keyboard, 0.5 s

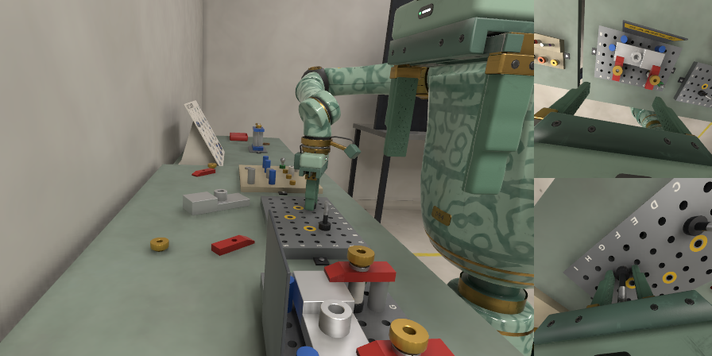R 118 248 741, 1 100 0, -31 0 -95, 32. L 136 45 268, 0 100 1, -10 -1 100, 110. Base. Camera 269, 1 25 97, 100 -6 0

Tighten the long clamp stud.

R> d1 q12
